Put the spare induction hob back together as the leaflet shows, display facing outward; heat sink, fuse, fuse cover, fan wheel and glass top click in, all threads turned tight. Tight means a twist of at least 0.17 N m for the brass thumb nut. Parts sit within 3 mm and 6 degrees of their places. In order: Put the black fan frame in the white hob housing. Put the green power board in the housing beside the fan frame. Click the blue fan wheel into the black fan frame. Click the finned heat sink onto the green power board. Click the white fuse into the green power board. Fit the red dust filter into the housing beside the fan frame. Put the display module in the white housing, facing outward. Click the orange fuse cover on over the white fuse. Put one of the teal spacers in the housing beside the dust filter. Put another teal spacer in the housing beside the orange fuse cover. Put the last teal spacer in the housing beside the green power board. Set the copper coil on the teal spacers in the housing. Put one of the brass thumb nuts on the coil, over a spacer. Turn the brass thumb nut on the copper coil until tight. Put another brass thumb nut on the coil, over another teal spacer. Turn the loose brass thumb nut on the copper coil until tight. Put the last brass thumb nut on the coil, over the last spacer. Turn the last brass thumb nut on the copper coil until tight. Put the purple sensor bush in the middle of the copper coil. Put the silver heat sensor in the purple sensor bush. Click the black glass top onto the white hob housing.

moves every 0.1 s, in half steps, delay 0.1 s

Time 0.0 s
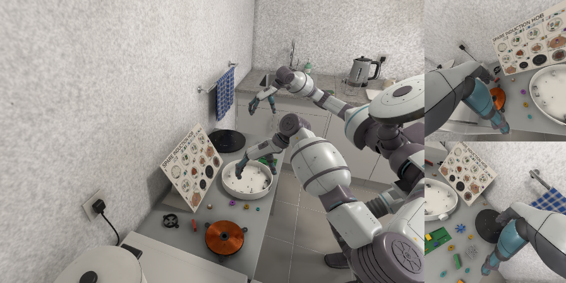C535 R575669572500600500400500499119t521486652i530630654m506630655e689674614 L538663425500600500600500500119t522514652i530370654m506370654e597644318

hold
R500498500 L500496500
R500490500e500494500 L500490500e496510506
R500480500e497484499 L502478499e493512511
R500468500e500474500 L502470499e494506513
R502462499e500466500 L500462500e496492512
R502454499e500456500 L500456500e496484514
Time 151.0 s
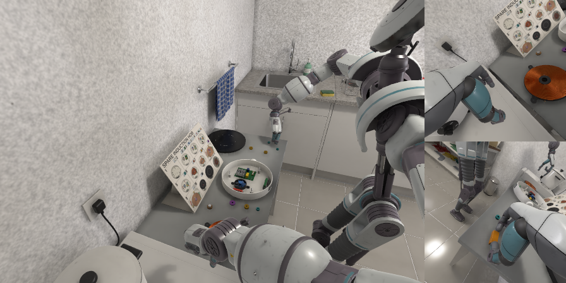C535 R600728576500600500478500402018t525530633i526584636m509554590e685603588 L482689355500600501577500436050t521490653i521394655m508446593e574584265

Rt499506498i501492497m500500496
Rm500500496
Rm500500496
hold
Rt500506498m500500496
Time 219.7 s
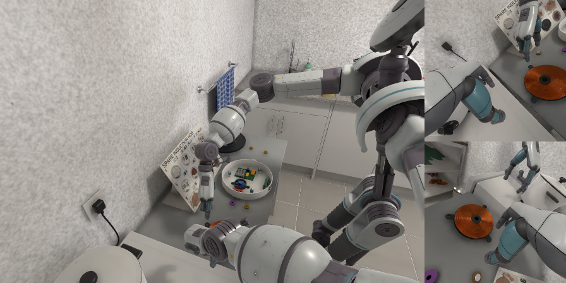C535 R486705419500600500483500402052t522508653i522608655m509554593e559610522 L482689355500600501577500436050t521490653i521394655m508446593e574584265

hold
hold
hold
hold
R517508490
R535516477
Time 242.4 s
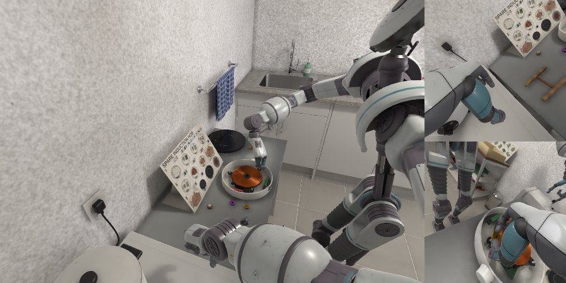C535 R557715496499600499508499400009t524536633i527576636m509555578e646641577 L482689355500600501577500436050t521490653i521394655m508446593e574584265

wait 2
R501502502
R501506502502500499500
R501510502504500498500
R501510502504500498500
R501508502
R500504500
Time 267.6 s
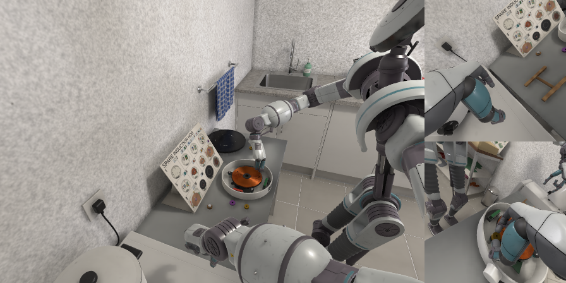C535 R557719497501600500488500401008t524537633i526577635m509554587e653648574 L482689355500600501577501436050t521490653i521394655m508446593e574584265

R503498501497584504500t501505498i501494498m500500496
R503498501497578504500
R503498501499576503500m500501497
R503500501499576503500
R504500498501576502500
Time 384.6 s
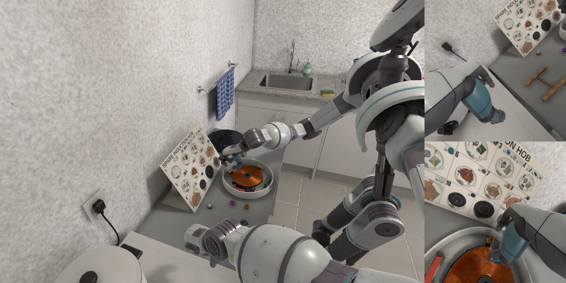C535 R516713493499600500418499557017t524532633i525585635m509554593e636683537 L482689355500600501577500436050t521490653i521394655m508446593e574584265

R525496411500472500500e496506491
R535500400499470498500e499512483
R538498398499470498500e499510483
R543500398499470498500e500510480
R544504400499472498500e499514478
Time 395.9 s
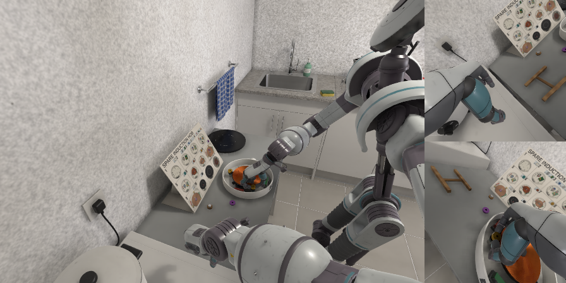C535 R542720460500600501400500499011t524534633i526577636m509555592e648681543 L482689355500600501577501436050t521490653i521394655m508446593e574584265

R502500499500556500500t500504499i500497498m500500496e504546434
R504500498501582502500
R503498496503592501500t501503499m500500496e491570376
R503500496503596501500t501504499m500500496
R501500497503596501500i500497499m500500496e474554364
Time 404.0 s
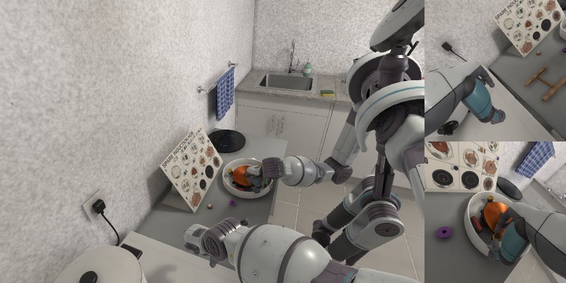C535 R543720460500600501476499597010t525536633i527576636m509556579e652706470 L482689355500600501577500436050t521490653i521394655m508446593e574584265

Rt500499500i500501499
Rt500498500i500502499
R500500500500502500500t500494501i499506499m500500501e503500488
R500502500500506500500t500493501i499507500m500499506e504500476
R499502498500480500500t499494501i499504500m500500507
R500504500502434499500m500500507
R499504503502400499500i500499500m500500507e549496638
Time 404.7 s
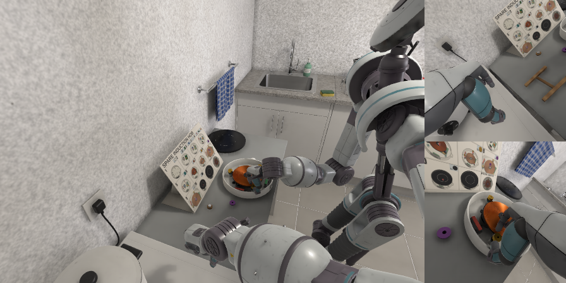C535 R543720460500600501473499596018t525531632i526584635m509555585e653706469 L482689355500600501577501436050t521490653i521394655m508446593e574584265

R500506504499390498500m500499506
R500506504499388498500e537472673
R500504500497388499500
R497502499497388499500t499500502e506440678
R497500499496388500500t499501501
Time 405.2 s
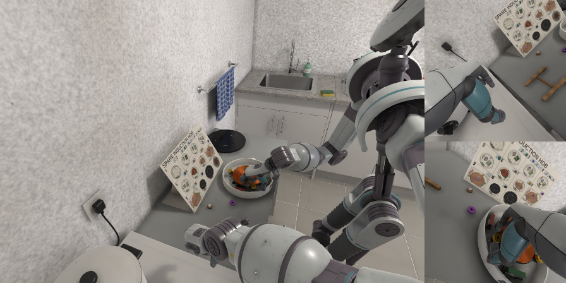C535 R543720460501600503407500536020t524528633i526583635m509554592e661701507 L482689355500600501577500436050t521490653i521394655m508446593e574584265

R498500501496388500500t500502500
R500502500495388498500t501503499
R498500501494392496500t501503499
R496500502494396496500
R499504498496398495500t500503499i500501500e417430563
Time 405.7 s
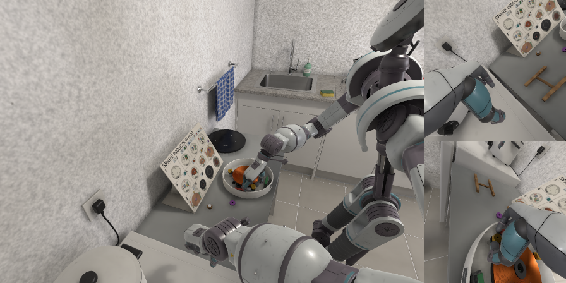C535 R542720460499600504418502442017t524531634i526582635m509554592e651681544 L482689355500600501577501436050t521490653i521394655m508446593e574584265

R501506497497398495500
R503508496498396492500
R502508495499394494500t499502500i499503502e394468490
R502510495501390493500e389476470
R505510496504388494500i499504503
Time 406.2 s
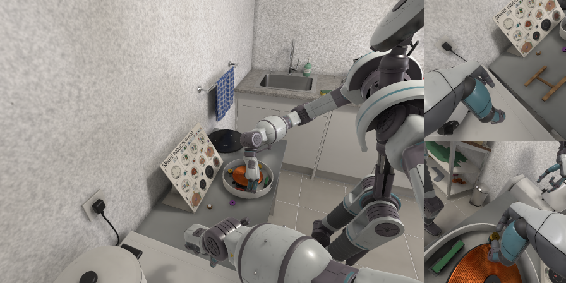C535 R541719459498600501495501400013t524534633i526581633m509554592e628666553 L482689355500600501577500436050t521490653i521394655m508446593e574584265

R505510496505400496500i499505504
R504508498505440496500t500499500i499505504
R504510500i499506504
R505510502504496498500
Ri499507503
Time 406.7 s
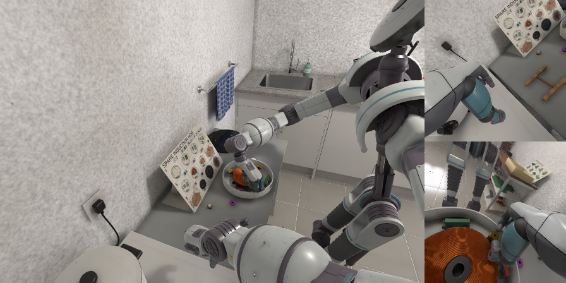C535 R541719458500600500557500418013t524534633i526581634m509554592e609662546 L481690355500600501577500436050t521490653i521394655m508446593e574584265

hold
Rt501502500i500500502
R504510498503506501500t500505500i500496501
R504510500503512501500
Rt500499500i500496501
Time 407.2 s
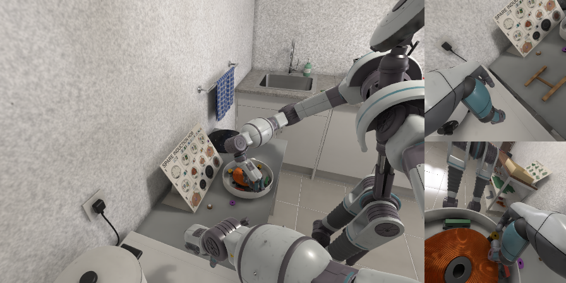C535 R542719458501600500556500417011t524535633i526579635m509554592e609662546 L482689355500600501577500436050t521490653i521394655m508446593e574584265

R501510502i501496501
Ri500496501
R499510503504514503500t501502499i500501500
R500510504504552503500t501505499i500499499m500500498
R498508505502588504500t501507498i500498499m500499496
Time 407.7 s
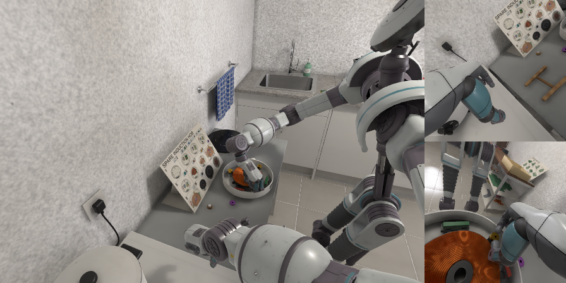C535 R542719458500600501551500414010t524534633i527575635m509554592e611663547 L482689355500600501577501436050t521490653i521394655m508446593e574584265

R500508504501606502500t501505498i500497499
R502508504499608503500m500500496
R501508502500604504500m500500496
R503506501502600504500m500500496
R504506498502600504500m500500496
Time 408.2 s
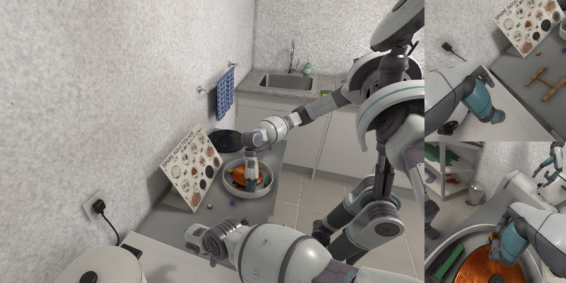C535 R541719459501600501477501403008t523536633i527575634m509554587e634669553 L482689355500600501577501436050t521490653i521394655m508446593e574584265

R504506498502600504500
R505502496503602505500m500500496
R504502494503606505500
R502500495503608505500m500501497
R502500495503610505500
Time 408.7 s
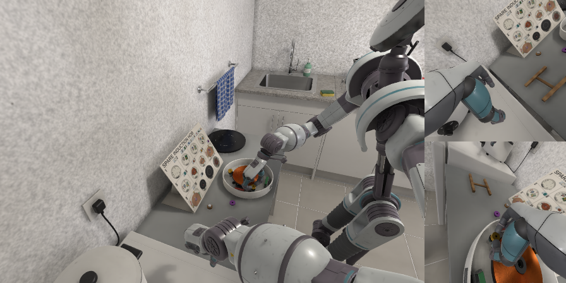C535 R542720461501600500406501465008t522536633i527575634m509554581e654684540 L482689355500600501577501436050t521490653i521394655m508446593e574584265

R502500495504610503500
R502500495505610502500m500501499e503566331
R500500496505610502500
R500500496505610502500e469538334
R502502495504610500500
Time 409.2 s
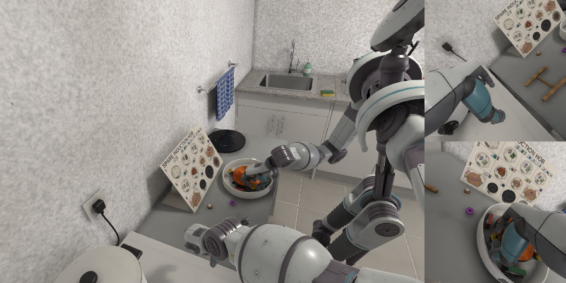C535 R543720461500600499413500549009t523536633i527576635m509555579e661703500 L482689355500600501577501436050t521490653i521394655m508446593e574584265

R500500496506606499500
R500500496505574497500
R499500498505534497500
R500502500504508498500t501504499i501493497
hold
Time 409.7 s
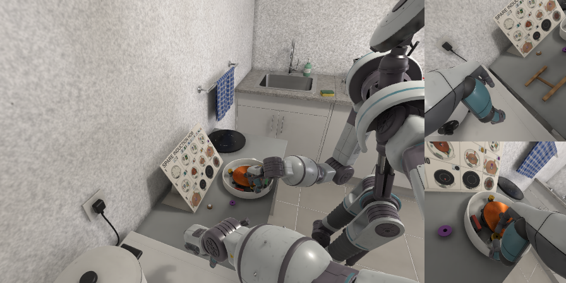C535 R544720460500600500475499597008t523537632i526577635m509555578e653706469 L481689354500600501577501436050t521490653i521394655m508446593e574584265

Ri501494498
Rt500502499i500498499
R498500501t500500499i500501500
R498500501t500499500i500501500
Ri500501500
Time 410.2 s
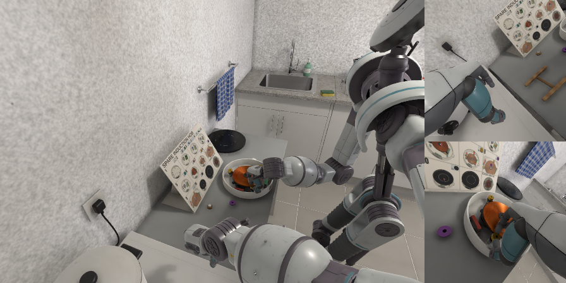C535 R544720460500600501476499597009t523537632i526577635m509555578e652706469 L482689355500600501577501436050t521490653i521394655m508446593e574584265

Rt501499500i500501500
Rt501497500i500503500
R502502499500504500500t501496500i500503500
Rt500496500e507500481
R502502499500472500500t500499500i499503500m500499504
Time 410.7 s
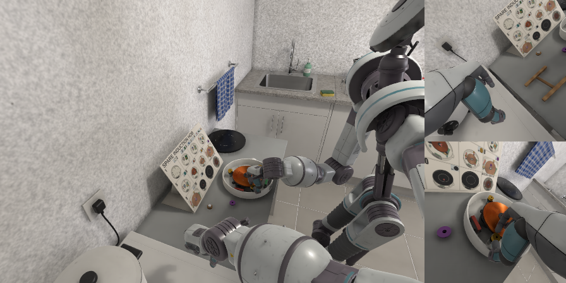C535 R544720460500600502477499597014t523533632i526580635m509555578e652706469 L482689355500600501577501436050t521490653i521394655m508446593e574584265

R500502500501426497500
R500502504501398497500e549494647
R500502504499390498500
R499502503497388499500e533468674
R497502499497386499500t500501501m500500504
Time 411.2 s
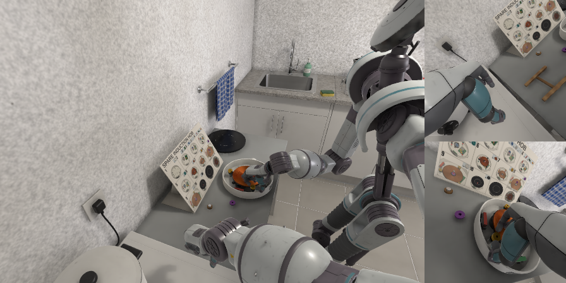C535 R543720460501600503425499566016t524532632i526583636m509555582e660705491 L482689355500600501577501436050t521490653i521394655m508446593e574584265

R497500499496388500500m500500506
R497498499495388498500m500500506
R498498501495388498500m500500505
R498500501495388498500m500500504
R498500501494392496500
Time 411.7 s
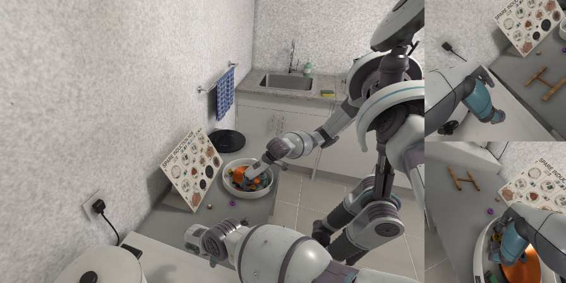C535 R542720460500600504404501473015t524533633i526583636m509554589e657690532 L482689355500600501577501436050t521490653i521394655m508446593e574584265

R498500501494398496500m500500502
R499502498496400495500
R500506496497398495500
R501506497497396495500e402460508
R503508496499392494500
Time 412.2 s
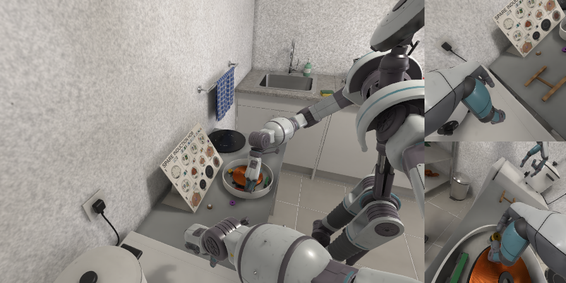C535 R542719459498600503455502411014t524533633i526582635m509554593e637670553 L482689355500600501577500436050t521490653i521394655m508446593e574584265

R504508494501390493500i500503502
R505508496504388494500i499504502
R505508496504408494500
R504508498503448496500i499505503
Ri499505503
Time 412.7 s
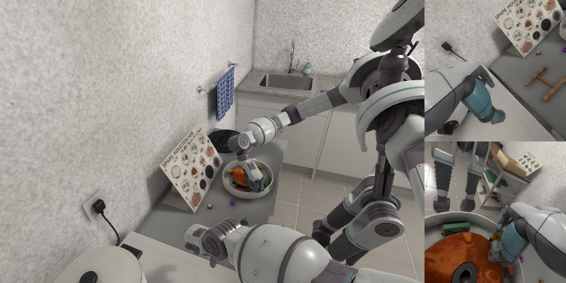C535 R542719458499600500551501414014t524533633i526581634m509554593e612663547 L482689355500600501577500436050t521490653i521394655m508446593e574584265

Rt501500500i499506503
Ri499506503
R503508501504502500500t500503500i500499502
R502508499504508500500t500505500i500496501
R502508499503510501500
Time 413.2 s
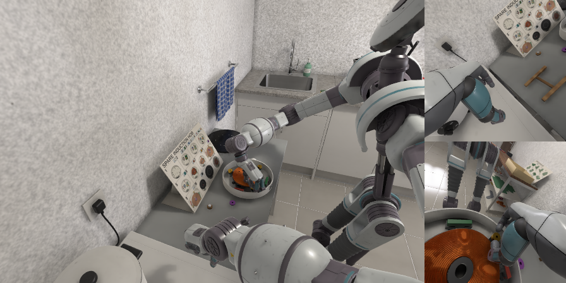C535 R542719458500600500557500418014t524534633i526582635m509554593e609662546 L482689355500600501577500436050t521490653i521394655m508446593e574584265

Rt500499500i500496501
Ri500496501
R500508500503502501500i500495500
R500508500503520501500t500501499i500500499
R499508503501560502500t500504499i500499499m500500499
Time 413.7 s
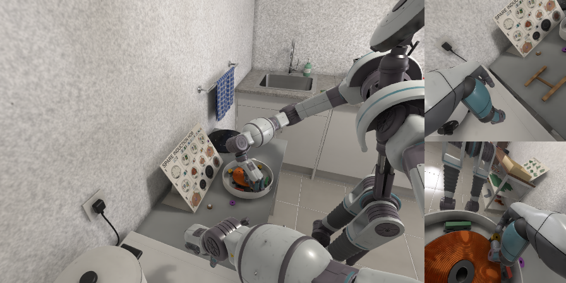C535 R542719458500600501553500415011t524533634i526575636m509554593e611663546 L482689355500600501577501436050t521490653i521394655m508446593e574584265

R498508505501594502500t501506498i501498499m500499496
R501506506502608504500t501506498i500497499
R500506504502606504500t502506498i501496499m500500496
R502506504500602504500i500495499m500500496
R502506504500600504500m500500496
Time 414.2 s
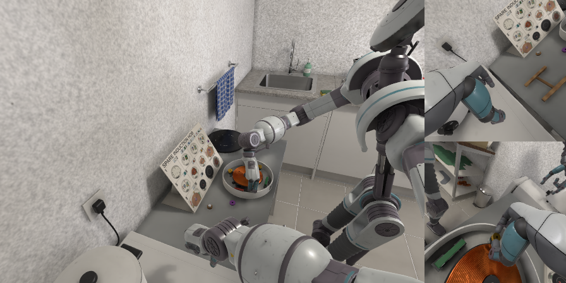C535 R542719459501600502491502400008t523536633i527576634m509553589e630668553 L482689355500600501577501436050t521490653i521394655m508446593e574584265

R504506503500602504500
R504504503500604504500i501495498m500500496
R505502502502606504500
R504502500502608504500t501504499m500500496
R504502500504608505500
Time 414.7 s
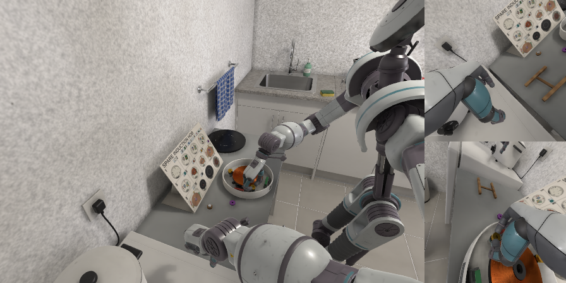C535 R542720460501600500412501453008t524537633i527576635m509554582e652682543 L482689355500600501577501436050t521490653i521394655m508446593e574584265

R504502500504608505500m500501498
R506500499504610503500
R506500499504610503500i501494498m500502499e504562330
R505500497505610502500
R505502497505610502500e468532336
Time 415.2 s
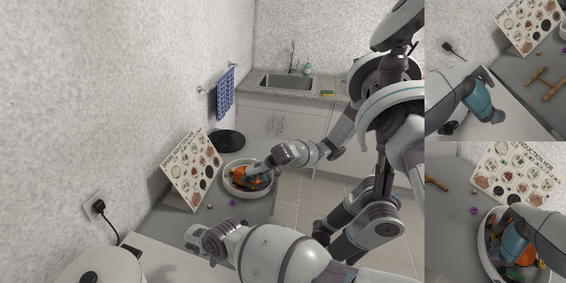C535 R543720460500600499411501546008t524537633i527576635m509555579e661702506 L482689355500600501577501436050t521490653i521394655m508446593e574584265

R503502496504610500500
R503502496504598500500
R503500496504562498500
hold
R502502499504504498500
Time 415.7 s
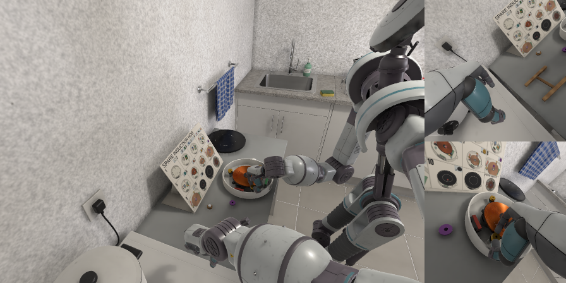C535 R544720460499600500474500597009t524537633i527576636m509556579e653706470 L482689355500600501577501436050t521490653i521394655m508446593e574584265

hold
Rt500503499i500496498
R502500499t500501500i500499500
Rt500499500i500501500
R502500499
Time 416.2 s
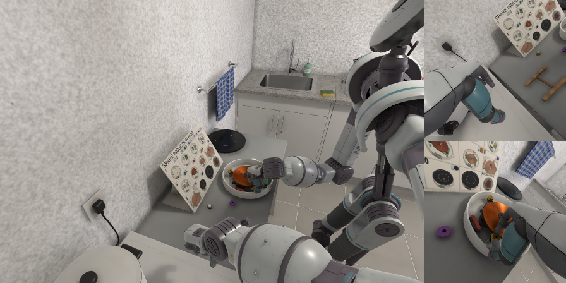C535 R544720460500600502476499597009t524537633i526576636m509556579e652706469 L482689355500600501577501436050t521490653i521394655m508446593e574584265

Rt500499500i500501500
R500500500t500498500i500501500
R500500500500502500500t500496500i500503500
R500502500500506500500i500504499
R500502500500498500500t500499500i499505499m500499503e508500489
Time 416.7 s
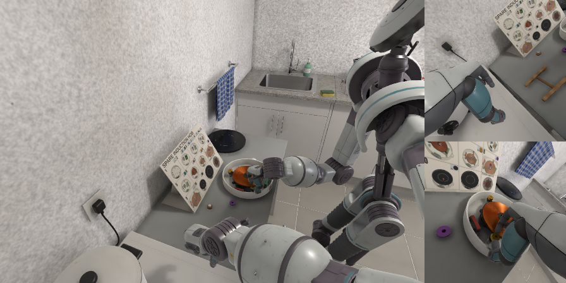C535 R544720460500600502477499597014t524533633i526579636m509556579e652706469 L482689355500600501577501436050t521490653i521394655m508446593e574584265

R500502500500458500500t500501500i499503500m500499506e529502544
R498502501500416500500m500499506
R500502504499392498500e550492653
R500502504499388498500
R499502503497388499500e529464674
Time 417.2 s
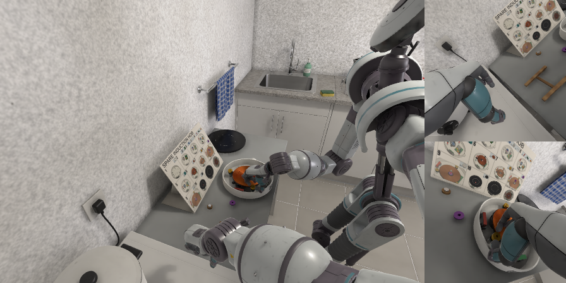C535 R544720460501600502428499569015t524534633i525583636m509554585e659706485 L482689355500600501577501436050t521490653i521394655m508446593e574584265

R496500500497388499500m500500504
R496500500496388500500m500500505
R497500499495388498500m500500505
R498500501495388498500m500500503
R497498499495390498500m500500502
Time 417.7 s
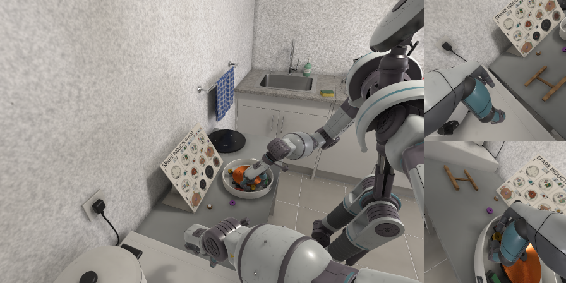C535 R543720460500600504403501477015t524533633i525583636m509554591e659693527 L482689355500600501577501436050t521490653i521394655m508446593e574584265

R498498501494394496500
R497500499494398496500
R499502498496400495500
R500506496497398495500e407450524
R501506497499396494500
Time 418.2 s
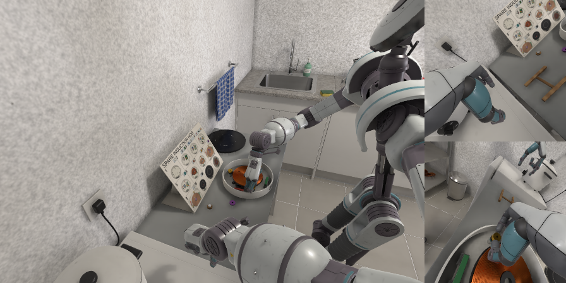C535 R542719459498600503459502409014t524533633i526582635m509554592e641672552 L482689355500600501577500436050t521490653i521394655m508446593e574584265

R502508495499392494500
R502508495502388495500
R505508496504388494500
R504508498504418494500i499504503
R502508499503462496500
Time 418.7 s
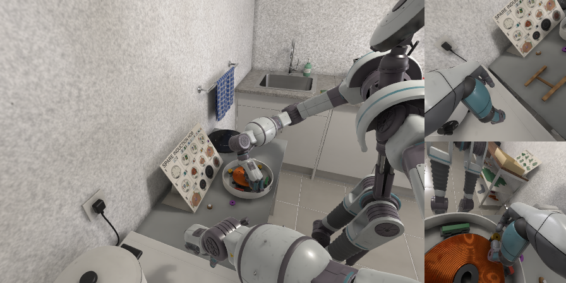C535 R542719458499600500550501414013t524533633i526580634m509554592e615663548 L482689355500600501577500436050t521490653i521394655m508446593e574584265

R503506501504490498500i499505503
hold
Ri500503502m499500501
R502508499503504501500t500504501i500497501
R502508499503510501500i501496501
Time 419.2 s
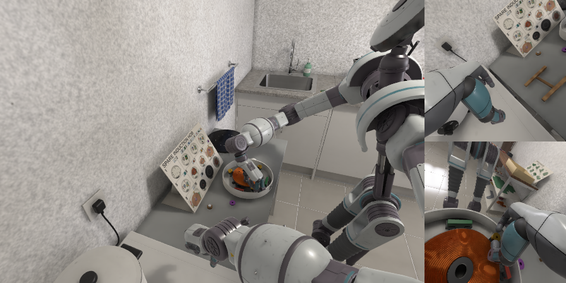C535 R542719458500600500558500418014t524533633i526581635m509554592e609662546 L482689355500600501577500436050t521490653i521394655m508446593e574584265

R502508499503510501500t500499500i500496500
R502508499503506501500i500495500
R500508500
R498506501503502501500i500496501
R499508503503532501500i500496501
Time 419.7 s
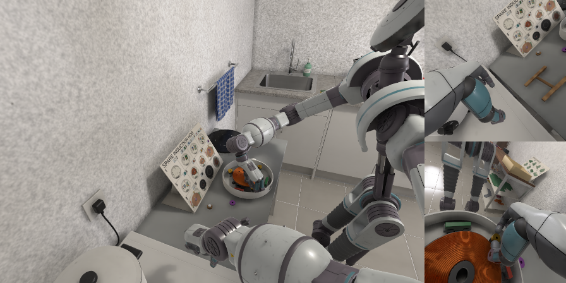C535 R543719458500600501553501415012t524533633i527575635m508554593e611663546 L482689355500600501577501436050t521490653i521394655m508446593e574584265

R497508504501572502500i500495500
R498508505502600504500t500502499i500500499
R497508508502608504500t500504499i500499499m501500498
R497506508500606504500t501506498i501497498m501499496
R498506505500602504500i501495498
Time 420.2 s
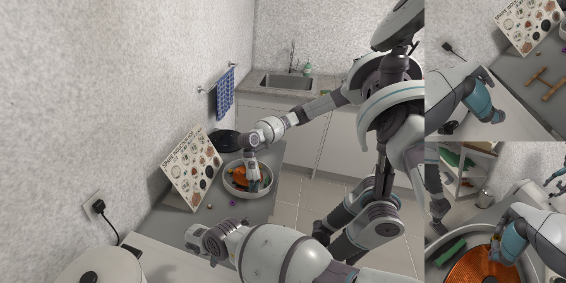C535 R542719458501600502486502401009t524535633i527575635m509554592e627667552 L482689355500600501577501436050t521490653i521394655m508446593e574584265

R498506505500602504500m500500496
R500506504500602504500t500502499m500500496
R503504505502604504500m500500496
R502504504502606504500m500500496
R504504503502608504500
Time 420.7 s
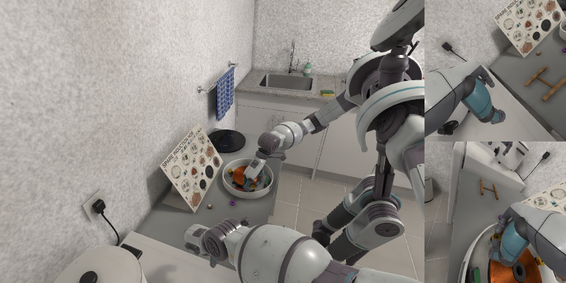C535 R542719459501600501414501450008t525537632i527576636m509554585e649679547 L482689355500600501577501436050t521490653i521394655m508446593e574584265

R504502505502610504500m500500496
R504502505504610503500
R505502502504610503500
R505502502505610502500i501493497m500501498e499556333
R505502502505610502500
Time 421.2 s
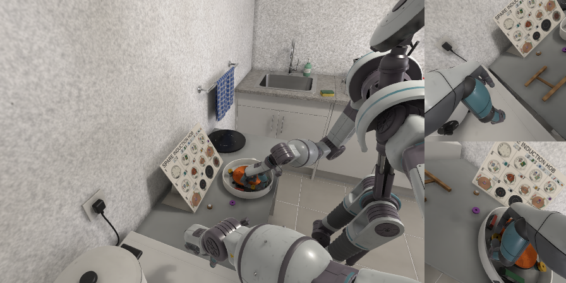C535 R543720460500600499409500542008t525537632i527576636m509554581e661700511 L482689355500600501577501436050t521490653i521394655m508446593e574584265

R506502499504610500500e467528339
R506502499504610500500
R505502497504590500500
R503500496504550500500
R504502498
